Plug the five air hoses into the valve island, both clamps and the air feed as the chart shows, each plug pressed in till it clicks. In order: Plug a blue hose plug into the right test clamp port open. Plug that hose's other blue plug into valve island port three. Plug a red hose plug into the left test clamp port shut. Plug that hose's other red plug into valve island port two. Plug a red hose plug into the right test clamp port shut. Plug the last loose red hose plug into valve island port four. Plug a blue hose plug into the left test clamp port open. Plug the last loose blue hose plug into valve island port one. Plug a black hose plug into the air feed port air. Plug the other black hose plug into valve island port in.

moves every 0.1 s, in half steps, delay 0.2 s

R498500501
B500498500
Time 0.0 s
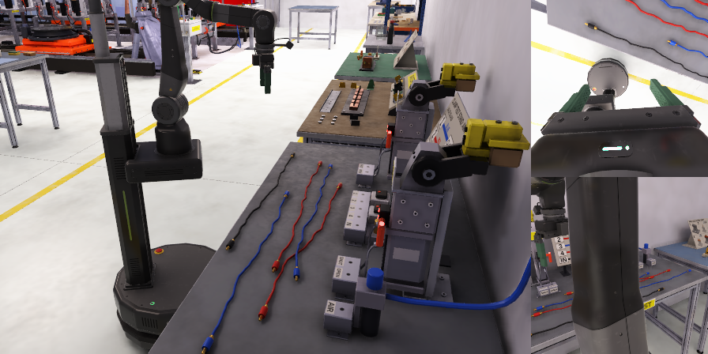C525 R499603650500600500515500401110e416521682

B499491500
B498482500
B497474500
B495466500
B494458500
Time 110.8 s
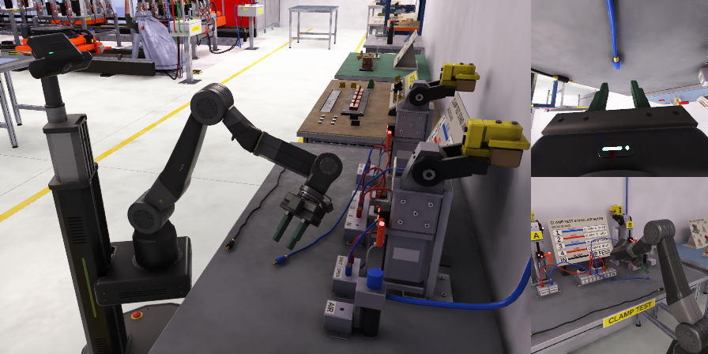C525 R510668495448571453567500426040e462590554

hold
R496520502498498501486
R496542502
R496548502
R496544502
R496530502
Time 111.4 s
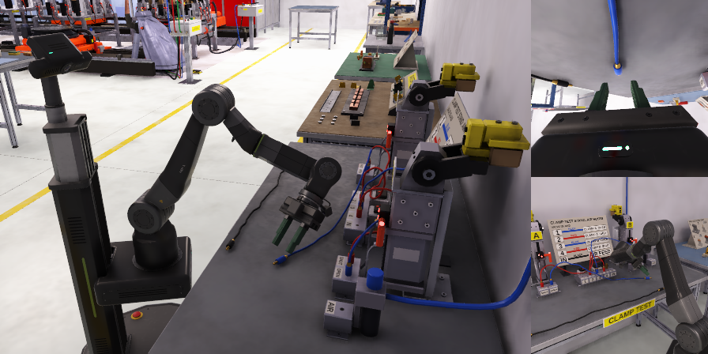C525 R509673495448571452568500427040e464591554

R496516502
hold
hold
R498498501500500500474
hold
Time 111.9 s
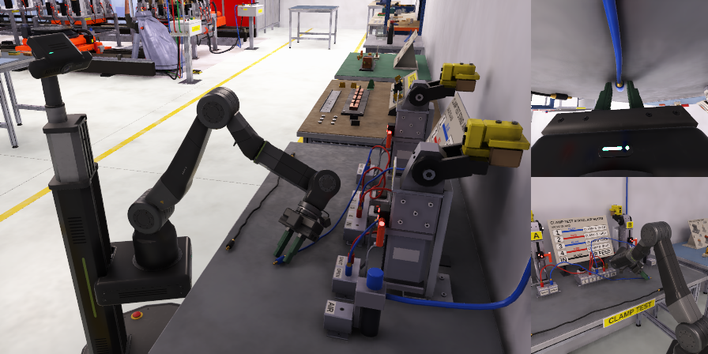C525 R509680495448571452568500427026e466593553

hold
hold
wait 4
R498474501504500495500
R500446504509502488500
R506422511515504482500
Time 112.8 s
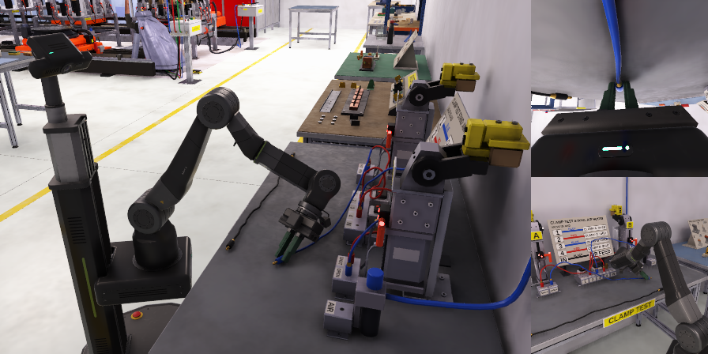C525 R509680495448571452568500427014e465592553

R515414524520506478500
R529422544522508474500
R543436561524510473500
R554448573522510474500
R557454578521510472500
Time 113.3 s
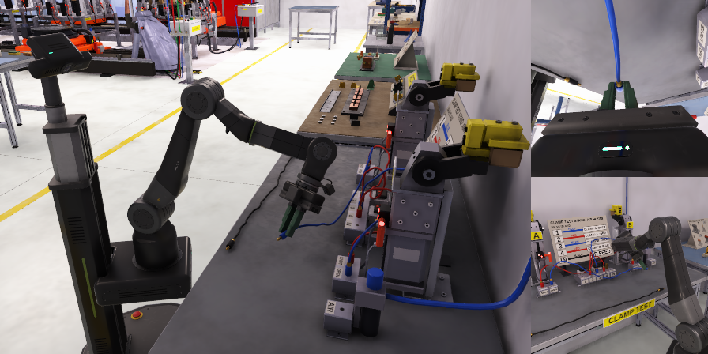C525 R514659502462587468564499423014e454585556

R556458581521510472500
R556456581522510470500
R558456580522510470500
R558456580520510471500
R558460580520510471500
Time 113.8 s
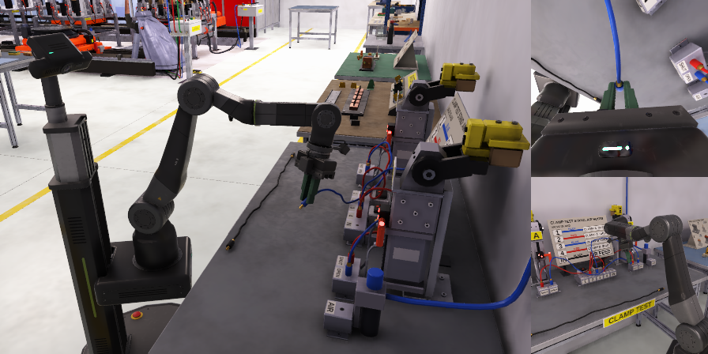C525 R529648521482598487557500418014e452584559

R558462580519510469500
R559464582517510468500
R561468581517510468500
R562474580518510467500
R565482581518510467500
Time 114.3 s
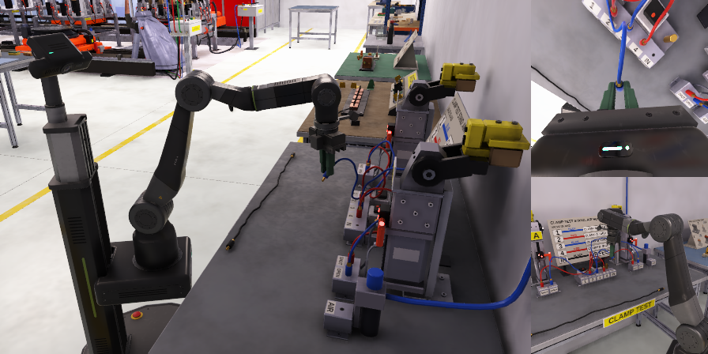C525 R545637544510599505549499413014e450583563

R566490582517510468500
R568500581514508467500
R569512580514508467500
R570522578514510467500
R569532576512510468500
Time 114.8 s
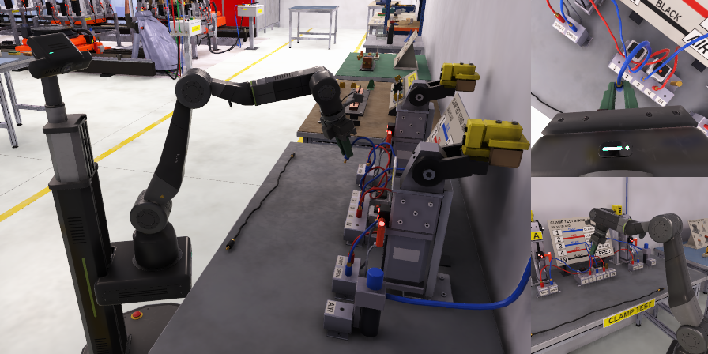C525 R566634568542589519541500409014e449582569

R565538572510508469500
R551552554509506475500
R534566532506504483500
R514570504
R495566482
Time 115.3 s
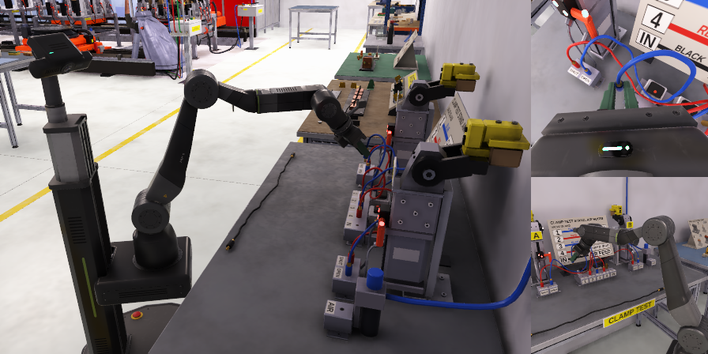C525 R582643586563574523534500406014e453584574

R484550463
R478532453
R477520451
R479518454
R483512466
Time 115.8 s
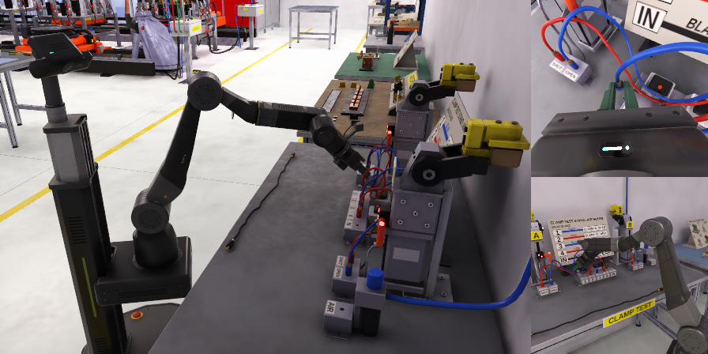C525 R581658580566571523533500406014e454585572

R490506478
R493502488
hold
R496498497
R497500499
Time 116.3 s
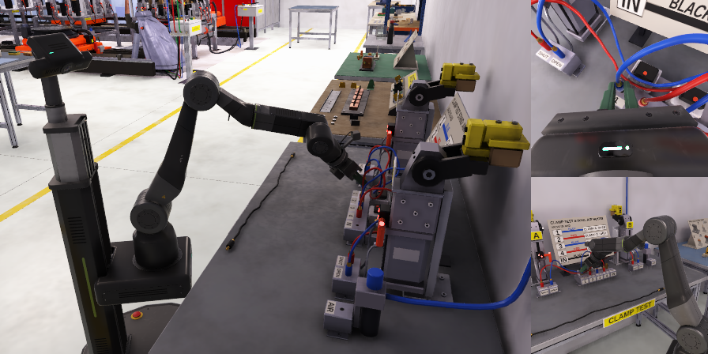C525 R578661572566571523533500406014e453584569

hold
hold
hold
R500506500503500496500
R501512497502500495500
R501516497500500496500
